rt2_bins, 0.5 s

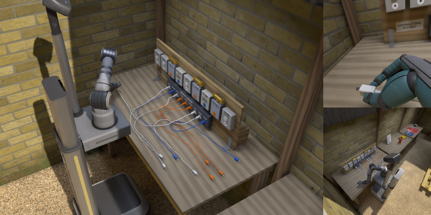R 296 432 61, 15 80 -58, 98 -18 0, 5, tips 13 25 104, 14 47 106, 6 37 56. Base. Camera -299 -1315 1318, 38 68 -63, 87 -49 -1

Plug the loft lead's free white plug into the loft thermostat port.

0 162 87 200 127 130 72 255 128 129 128 128 126 128 128 128 127 128 128 128
